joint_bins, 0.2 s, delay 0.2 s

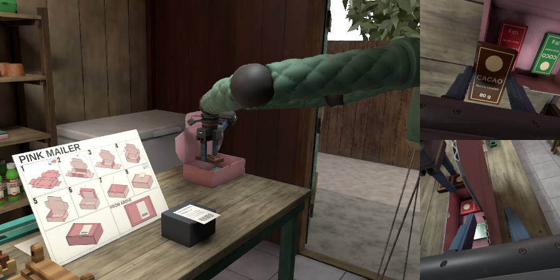R joints 66 23 -73 71 -67 53 -58, 931 72 171, 2 82 -57, 100 -5 -4, 47. L joints 80 45 -96 92 82 -77 43, 830 258 116, 0 0 -100, -10 -100 0, 55. Torso joints 772. Base. Camera 24 1490 538, 53 -81 -23, -83 -55 2

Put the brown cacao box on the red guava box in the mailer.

128 128 128 128 128 128 128 109 121 122 128 119 124 134 127 108 128 128 128 128
